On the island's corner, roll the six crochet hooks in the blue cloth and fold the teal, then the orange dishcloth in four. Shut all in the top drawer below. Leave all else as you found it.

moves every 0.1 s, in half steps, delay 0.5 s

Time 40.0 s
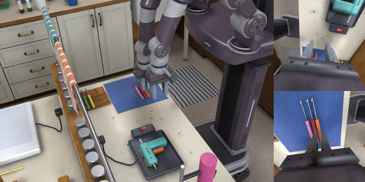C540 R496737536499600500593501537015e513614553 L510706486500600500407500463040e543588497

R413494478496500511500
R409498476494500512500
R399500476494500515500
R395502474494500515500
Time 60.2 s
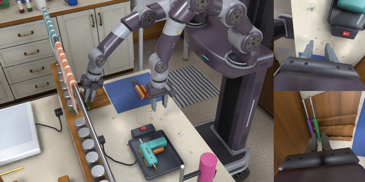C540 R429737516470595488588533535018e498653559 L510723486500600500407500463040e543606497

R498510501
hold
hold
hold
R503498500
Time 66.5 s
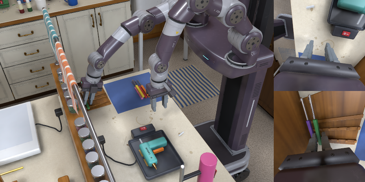C540 R428741516469594488587533535018e498659559 L510724486500600500407500463040e543606497

R508500504500500497500
R507500502
hold
R504500502
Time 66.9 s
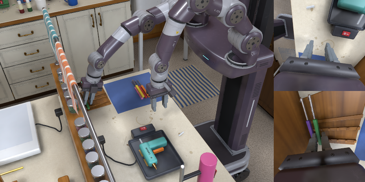C540 R428741516469594488587533535018e498658559 L510724486500600500407500463040e543606497

R504496502
R504494502
R500494500
R497496500
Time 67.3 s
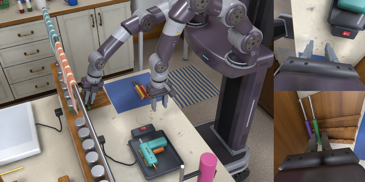C540 R429741516470595488588532535018e498658559 L510724486500600500407500463040e543606497

hold
hold
hold
R501498502
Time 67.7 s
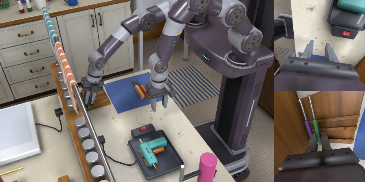C540 R429741516471595488588532535018e498657559 L510724486500600500407500463040e543606497

R500498500501500502500
hold
R501500502500500503500
R501502502
R501504502
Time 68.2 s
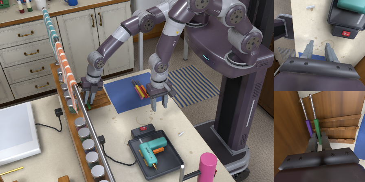C540 R428741516471595488588532535018e498658559 L510724486500600500407500463040e543606497

R501504502
R503502503
R504502502
hold
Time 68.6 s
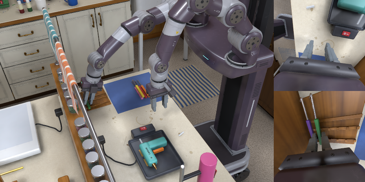C540 R428741516469594488587533536018e498659559 L510724486500600500407500463040e543606497

hold
hold
R503498503499500498494
hold
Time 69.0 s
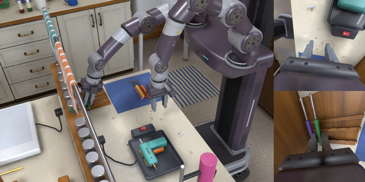C540 R428742516469594488587533536018e498660559 L510724486500600500407500463040e543606497

R503500503499500498495
hold
R501502502500500500496
hold
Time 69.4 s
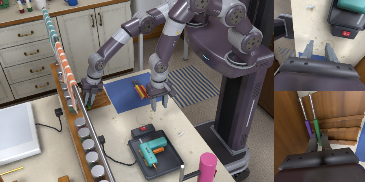C540 R428742516470594488588533535014e498660559 L510724486500600500407500463040e543606497

hold
hold
R504492502
R505482503
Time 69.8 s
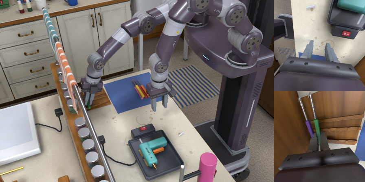C540 R428742516470595487588532535012e498661559 L510724486500600500407500463040e543606497

R508474504501500502504
R513472507503500500500
R526470510503500495500
R541470513504500489500
R557472516504500489500
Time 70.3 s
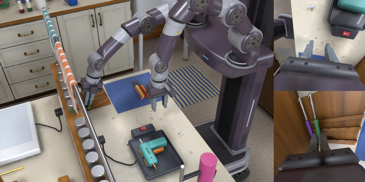C540 R428741516470595487588533535011e498658559 L510724486500600500407500463040e543606497

R569480522504500489500
R578488524506500488500
R587496525506500485500
R597500525504500486500
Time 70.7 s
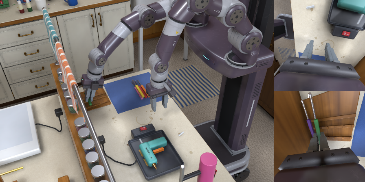C540 R431736517472595489588530536011e499648559 L510724486500600500407500463040e543606497

R608502529504500486500
R615502531507500487500
R613502530506500485500
R608502529506500485500
